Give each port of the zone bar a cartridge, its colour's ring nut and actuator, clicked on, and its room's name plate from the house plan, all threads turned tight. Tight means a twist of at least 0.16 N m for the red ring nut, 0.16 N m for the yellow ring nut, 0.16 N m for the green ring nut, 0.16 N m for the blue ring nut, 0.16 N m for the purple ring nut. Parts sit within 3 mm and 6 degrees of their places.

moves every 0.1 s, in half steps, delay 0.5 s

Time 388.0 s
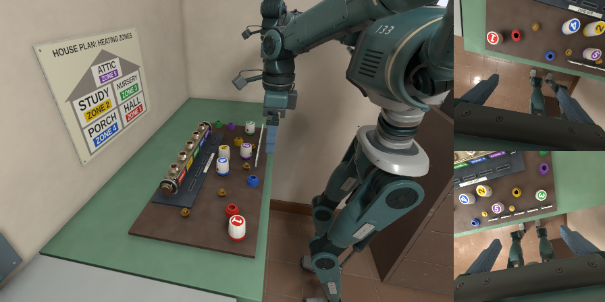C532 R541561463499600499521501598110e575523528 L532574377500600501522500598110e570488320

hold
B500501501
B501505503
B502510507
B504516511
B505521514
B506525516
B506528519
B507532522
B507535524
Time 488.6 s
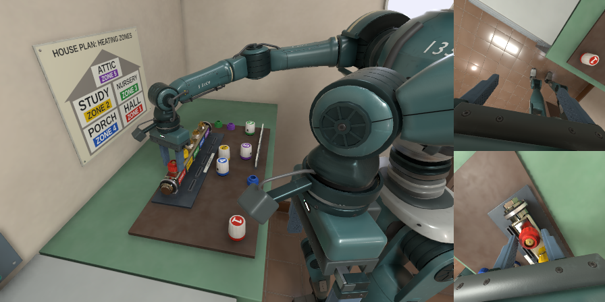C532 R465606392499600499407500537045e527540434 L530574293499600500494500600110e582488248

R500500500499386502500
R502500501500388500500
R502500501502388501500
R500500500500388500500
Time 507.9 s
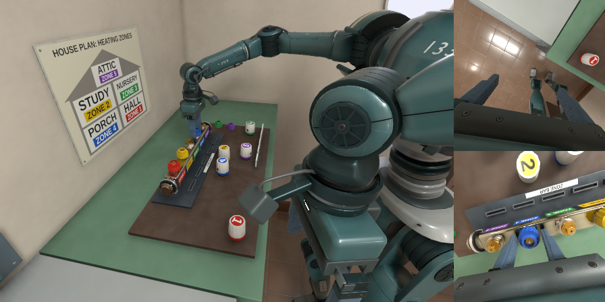C532 R476605443499600499495499400045e543532472 L530574293499600500494499600110e582488248

R500500500498384499500
R502500501500386500500
R502500501500384500500e500496500
R500500500500384500500
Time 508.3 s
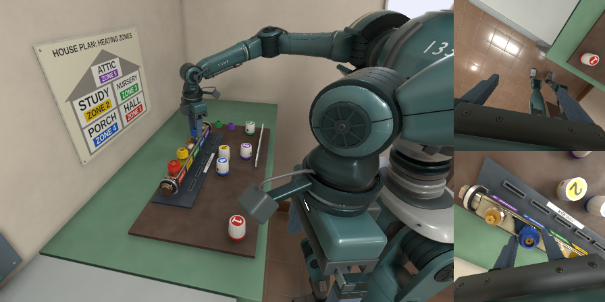C532 R476605443499600500571500430045e543532472 L530574293499600500494499600110e582488248

R498500499499386502500
R500502500500384500500
R501500503500384500500
R500500500500384500500
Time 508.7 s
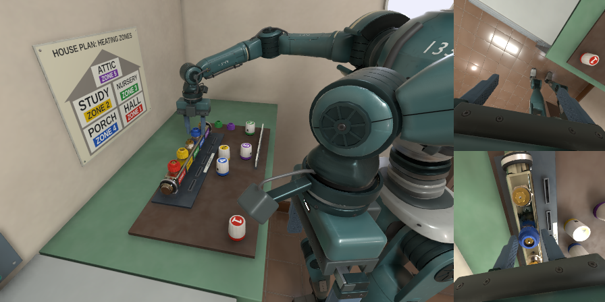C532 R476605443500600499600500506045e544532473 L530574293499600500494499600110e582487248

R500500500500386500500
R500500500500384500500
R499500502500392500500
R500500500500430500500
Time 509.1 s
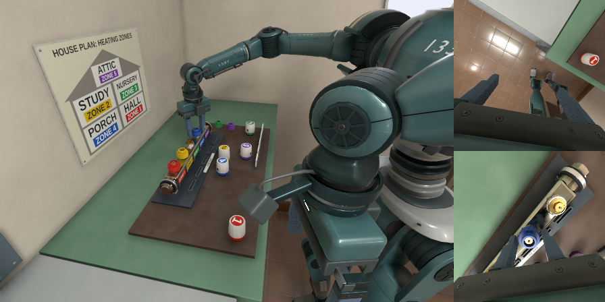C532 R476605443499600499562501578045e544533473 L530574293499600500494499600110e582487248

hold
R500500500
hold
R500500500500500500460
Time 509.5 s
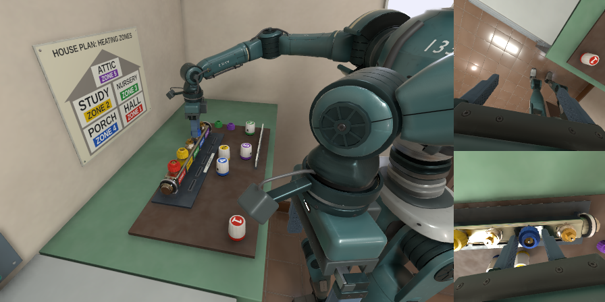C532 R476605443499600499486501599045e544534473 L530574293499600500494500600110e582487248

R500500500500500500460
R500500500500500500460
R500500500500500500463
R500500500500508500500e498492499
R500500500500546500500
